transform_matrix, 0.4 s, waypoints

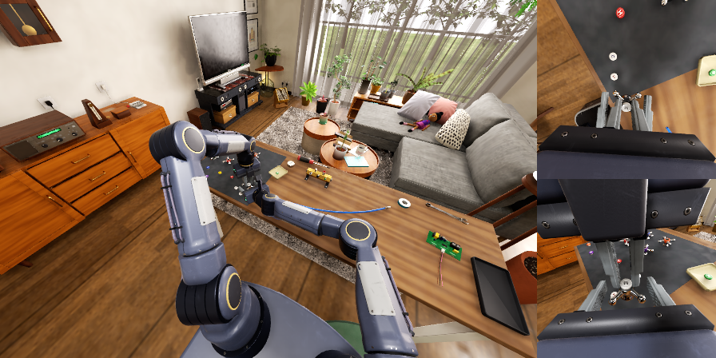R 501 439 78, 45 80 -41, 87 -49 0, 72. L 500 436 105, 0 0 -100, 87 -49 0, 17. Camera 44 74 736, 60 33 -72, 50 -87 2
right matrix: 0.198 0.872 0.447 0.501 0.355 -0.489 0.797 0.439 0.914 0.001 -0.406 0.078; gripper: 0.072
left matrix: 0.491 0.871 -0.002 0.500 0.871 -0.491 -0.003 0.436 -0.004 0.000 -1.000 0.105; gripper: 0.017

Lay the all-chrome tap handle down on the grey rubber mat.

right matrix: 0.199 0.872 0.447 0.490 0.355 -0.489 0.796 0.419 0.913 0.000 -0.407 0.082
left matrix: 0.491 0.871 -0.003 0.510 0.871 -0.491 -0.004 0.450 -0.005 -0.001 -1.000 0.102; gripper: 0.012
